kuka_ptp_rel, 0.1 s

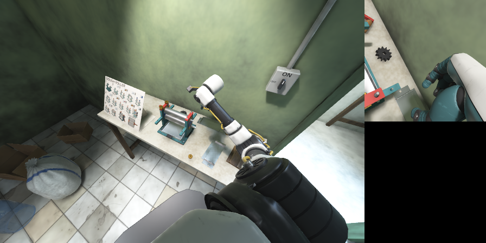R joints 16 44 106 24 -89 37, 479 -475 238, 0 0 -100, 86 -51 0, 22, tips 15 21 124, 15 72 125, 7 44 74, -10 40 66, -22 40 59. Torso joints 448. Base. Head -34 47. Camera 56 -50 720, 56 -38 -73, -56 -83 0

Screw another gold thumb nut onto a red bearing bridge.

PTP_REL {A1 -5.35, A2 2.71, A3 4.82, A4 2.35, A5 1.95, A6 2.50}
GRIP(22.0)
